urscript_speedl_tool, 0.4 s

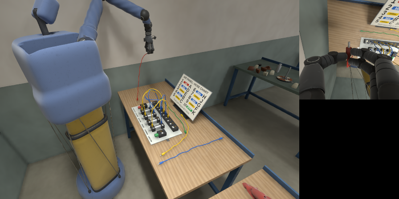R -18 479 1536, 1 100 0, 44 0 -90, 4, tips 0 -16 158, 15 12 160, -15 9 161. Base. Camera 1847, -1 57 82, 100 2 0

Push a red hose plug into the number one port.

speedl(in_tool([0.005, -0.004, 0.089, 0.00, 0.00, 0.12]), a=5)
rq_move(255)
set_thumb([0.000, 0.000, 0.000])
set_index([0.000, 0.000, 0.000])
set_middle([0.000, 0.000, 0.000])
set_base([0.000, 0.000, 0.000])
